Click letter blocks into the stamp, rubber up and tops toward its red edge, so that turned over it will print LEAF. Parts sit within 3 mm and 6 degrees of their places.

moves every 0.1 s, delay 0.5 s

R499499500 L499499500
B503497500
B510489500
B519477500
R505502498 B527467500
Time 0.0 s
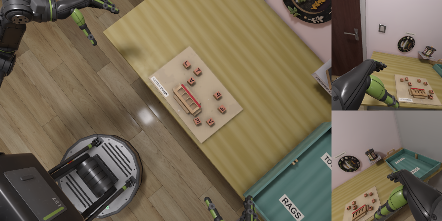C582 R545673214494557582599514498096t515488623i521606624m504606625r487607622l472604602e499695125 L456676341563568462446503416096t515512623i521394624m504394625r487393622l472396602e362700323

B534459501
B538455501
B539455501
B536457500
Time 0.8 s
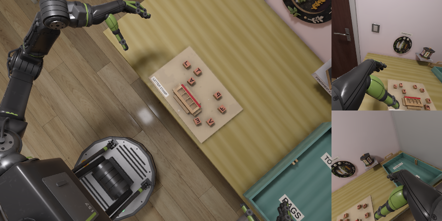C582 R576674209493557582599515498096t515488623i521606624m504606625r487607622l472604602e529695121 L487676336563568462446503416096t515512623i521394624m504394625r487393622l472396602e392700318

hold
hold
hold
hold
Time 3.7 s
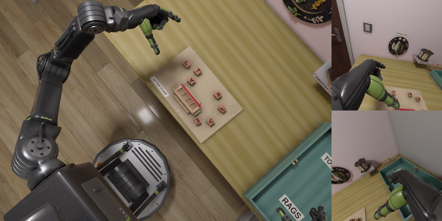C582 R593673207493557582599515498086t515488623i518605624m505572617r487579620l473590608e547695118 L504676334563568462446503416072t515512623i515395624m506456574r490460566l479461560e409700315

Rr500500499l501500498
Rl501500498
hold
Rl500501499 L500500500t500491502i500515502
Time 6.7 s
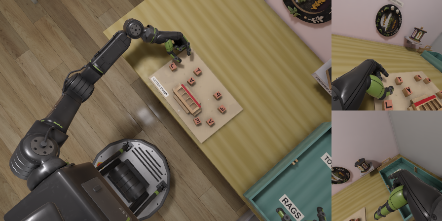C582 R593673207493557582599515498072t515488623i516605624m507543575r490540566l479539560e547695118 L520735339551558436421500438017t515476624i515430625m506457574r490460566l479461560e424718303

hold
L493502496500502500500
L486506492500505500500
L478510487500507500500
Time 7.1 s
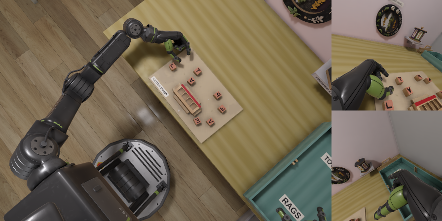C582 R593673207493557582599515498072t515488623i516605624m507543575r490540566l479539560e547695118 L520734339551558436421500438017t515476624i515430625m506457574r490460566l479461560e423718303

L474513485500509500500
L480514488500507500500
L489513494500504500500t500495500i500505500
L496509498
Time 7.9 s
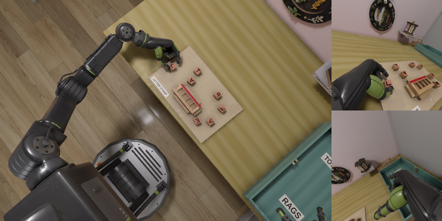C582 R593673207493557582599515498072t515488623i516605624m507543575r490540566l479539560e547695118 L509742332542558430414500449016t515475624i515431625m506457574r490460566l479461560e416721300

Lt501491497i502510496m500500498r500500498l500500498
Lt502483494i503517493m500500497r500500497l501500497
Lt502480494i503518494m500500497
Lm500500497r500500497l501499497
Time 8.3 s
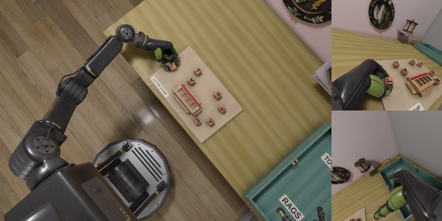C582 R593673207493557582599515498072t515488623i516605624m507543575r490540566l479539560e547695118 L509743332541558430414500449009t515471625i515436626m506457574r490460566l479461560e417721300

Lm500500497r500500497e494494506
Lm500500497l500500498e487487512
Lt501483494i502518493m500500497r500500497l500500498e486484514
L499499500e488484514
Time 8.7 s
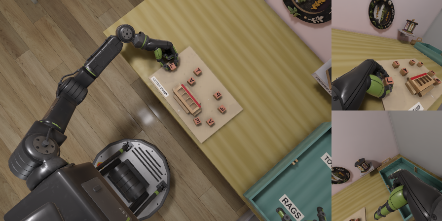C582 R593673207493557582599515498072t515488623i516605624m507543575r490540566l479539560e547695118 L509743332541558430414500449008t515470624i516438625m506456571r490460564l479461557e417721300

Lt502483494m500500497r500499497l500499498e489483513
Le491483513
Lt502482494i503517494m500500497r500499498l500499498e492483512
Le494483511
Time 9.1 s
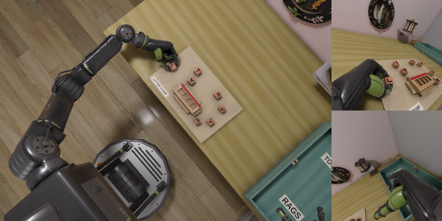C582 R593673207493557582599515498072t515488623i516605624m507543575r490540566l479539560e547695118 L509743332541558430414500449007t515469624i516437625m506456568r490460561l479460555e412717304

Lm500499498r499499499e495482510
Le496483510
L500496498500498500500
L501491495500495500500r500499499l500499499
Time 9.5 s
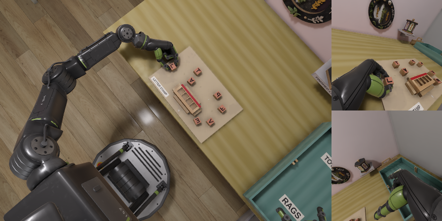C582 R593673207493557582599515498072t515488623i516605624m507543575r490540566l479539560e547696118 L509744332541558430414500449007t515470624i515438625m506456565r491459558l479459552e408709309

L502485491500491500500
L503479487500486500500
L504481484500484500500e477477505
L504487484500484500500e484472508
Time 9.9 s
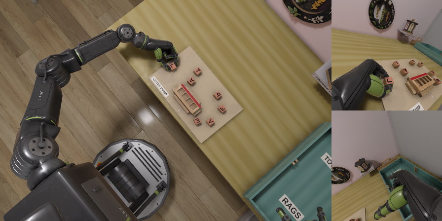C582 R593673207493557582599515498072t515488623i516605624m507543575r490540566l479539560e547696118 L509743332542558430415500448008t515470624i516438625m506455563r490458557l478459552e406703313

L504493486499486500500e491476507
L503496488499489500500e495487503
L503497488499491499500e497499499
L503498489499492499500e497510495
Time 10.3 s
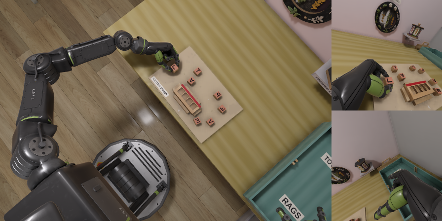C582 R593673207493557582599515498072t515488623i516605624m507543575r490540566l479539560e547695118 L511736328554559440426499433008t515470624i516438625m506455563r490458556l478458551e397696314

L503499488499490500500e497523490
L504499486500485500500e498536483
L505499485500482500500
L506498485500481499500
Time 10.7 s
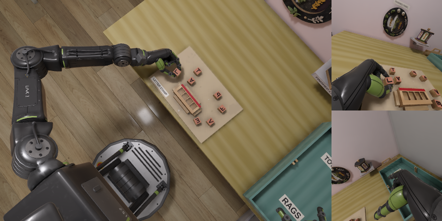C582 R593673207493557582599515498072t515488623i516605624m507543575r490540566l479539560e547695118 L513735322564559450439499421008t515470624i516438625m506455563r490458556l478458551e394690316

L506498484500481499500
L506499483500481500500
L507499483500481500500
L507499483500481500500
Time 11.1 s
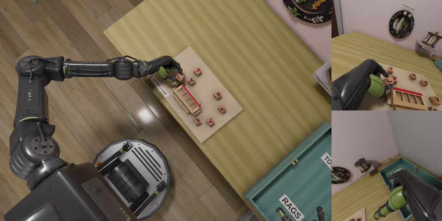C582 R593673207493557582599515498072t515488623i516605624m507543575r490540566l479539560e547696118 L515735318571558460452499412008t515470624i516438625m506455563r490458556l478458551e393699312

L507499482500482500500
L507500482500482500500e532525473
L507500482500482500500e535521472
L507499482500482500500e536519470
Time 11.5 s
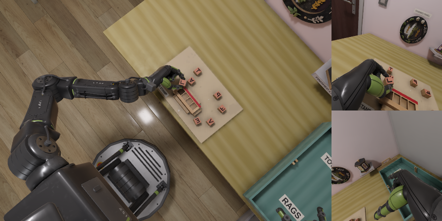C582 R593673207493557582599515498072t515488623i516605624m507543575r490540566l479539560e547695118 L518734310580558485482499402008t515470624i516438625m506455563r490458556l478458551e400720299

L507500482500482500500e537515470
L508500483500482500500
L508499483500482500500
L507499483499482500500
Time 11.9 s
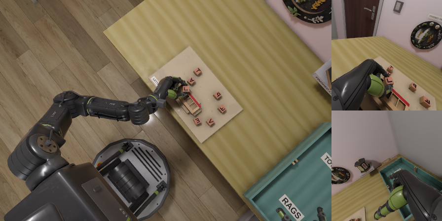C582 R593673207493557582599515498072t515488623i516605624m507543575r490540566l479539560e547695118 L522734304581558507509499400008t515470624i516438625m506455563r490458556l478458551e414732286

L507499483499482500500
L507499483500483500500e535497478
L506499485500485500500e531493489
L504499491500490500500e522493496
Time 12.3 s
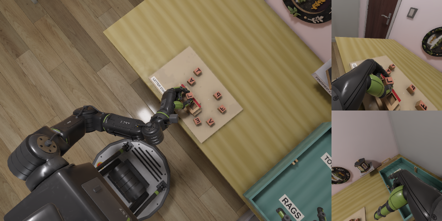C582 R593673207493557582599515498072t515488623i516605624m507543575r490540566l479539560e547695118 L525734297576558528536499407008t515470624i516438625m506455563r490458556l478458551e429737273

L502499495500494500500e513495498
hold
hold
hold
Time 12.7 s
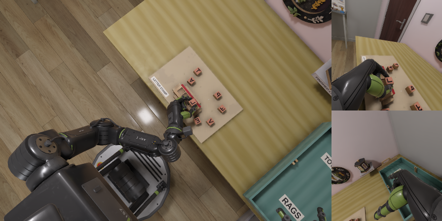C582 R593673207493557582599515498072t515488623i516605624m507543575r490540566l479539560e547695118 L528734290568558545556498417008t515470624i516438625m506455563r490458556l478458551e440737264

L499501500499501501500
L499502500
L499503500500500501500
L499504500
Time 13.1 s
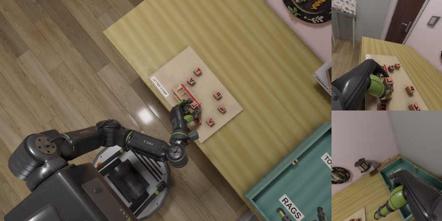C582 R593673207493557582599515498072t515488623i516605624m507543575r490540566l479539560e547695118 L529734289564558550563498422008t515470624i516438625m506455563r490458556l478458551e447735263

L499504500
L499504500
L499504500
L499504500
hold
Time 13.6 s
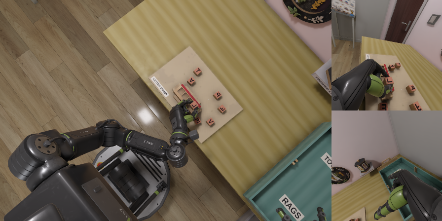C582 R593673207493557582599515498072t515488623i516605624m507543575r490540566l479539560e547695118 L529736289563559550562499422008t515470624i516438625m506455563r490458556l478458551e446735263

hold
hold
L499501500t504471488i505527488l500501501
L499502500t505461480i507537480
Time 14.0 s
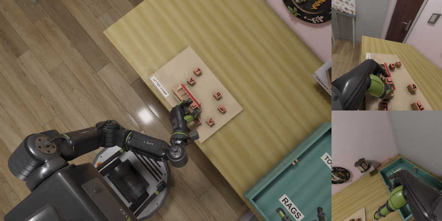C582 R593673207493557582599515498072t515488623i516605624m507543575r490540566l479539560e547695118 L529738289563559550562499422008t515470624i516438625m506455563r490458556l478458551e446736262

L499504500t505460479i508537479r500499500
L500505500t505460479i508538478l501500500
L500508500i508539478
L500511501
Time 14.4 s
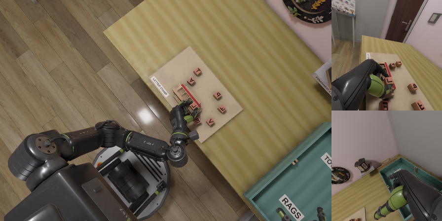C582 R593673207493557582599515498072t515488623i516605624m507543575r490540566l479539560e547695118 L529738289563559550562499422008t515469624i515438625m506455563r490458556l478458551e446736262

L500514502
L500517502
L500519503
L501519503
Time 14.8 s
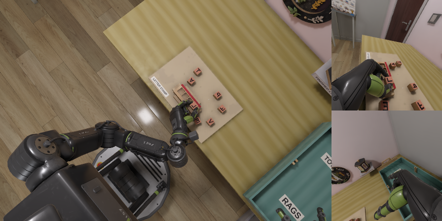C582 R593673207493557582599514498072t515488623i516605624m507543575r490540566l479539560e547695118 L529739288564558550562499422006t516468623i516437625m506455563r490457556l478459551e445736262

L501519503
L501518503
L500513503
L500508502
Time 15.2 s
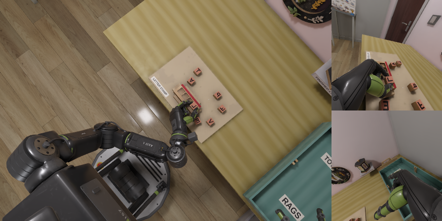C582 R592673206494556582599514498072t515488623i516605624m507543575r490540566l479539560e547695118 L529740288565556551562499422006t518468623i517438625m506455563r490457556l478459551e445736261

L500508502e501500502
hold
hold
hold
L499504501
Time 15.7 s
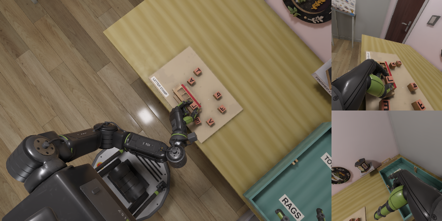C582 R592673206494556582599514498072t515488623i516605624m507543575r490540566l479539560e547695118 L529739288565557551562500421006t518468623i517438625m506455563r490457556l478459551e445736261

L499499500
L499497500
L499495500
L498495500
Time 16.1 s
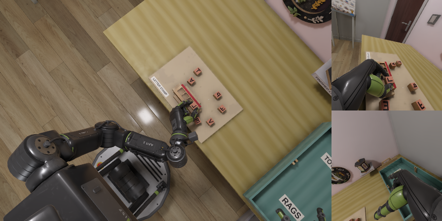C582 R592673206494556582599514498072t515488623i516605624m507543575r490540566l479539560e547695118 L529739288564558550562499422006t517468623i516437625m506455563r490457556l478459551e445736262

L499496500
hold
hold
hold
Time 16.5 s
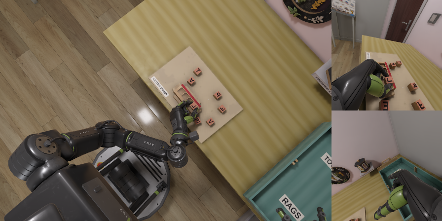C582 R593674207493557582599515498072t515488623i516605624m507543575r490540566l479539560e547695118 L529739288563559550562500422006t515468623i516437625m506455563r490457556l478459551e446736262

hold
L499498499
hold
hold
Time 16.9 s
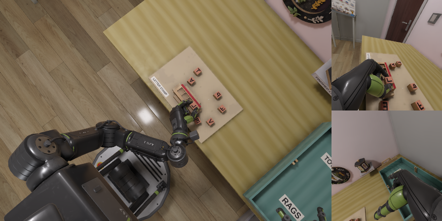C582 R593673207493557582599515498072t515488623i516605624m507543575r490540566l479539560e547695118 L529738288563559550562499422006t515468623i515437625m506455563r490457556l478459551e446736262

hold
L499500500
L499502500t505470487i506532485
Lt502489497i502512497
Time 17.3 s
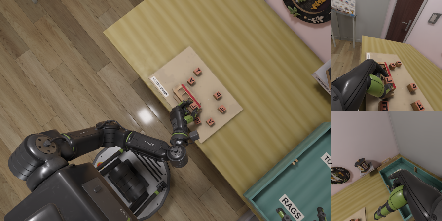C582 R593673207493557582599515498072t515488623i516605624m507543575r490540566l479539560e547695118 L529738288563559550562499422006t515468623i515437625m506455563r490457556l478459551e446736262

L499501500t500501500i500499500
Lt500503500i500497500
Lt500504500i500495500
Lt500509500i500492500m500499503r500502503l500501501
Lt500507500m500502507r500503504l500502505
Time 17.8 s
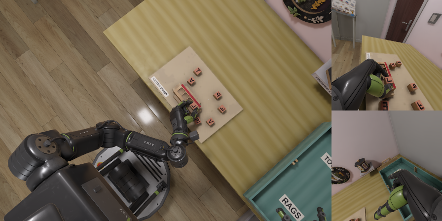C582 R593673207493557582599515498072t515488623i516605624m507543575r490540566l479539560e547695118 L529738288563559550562499422007t516468623i516437625m506455563r490457556l478459551e446736262

Li500498500m500502508r500502506l500501504
L498498500t500501501m500501507l500501503
L498493499m500500505l500500502
L499487498500501501500m500499503r500500502
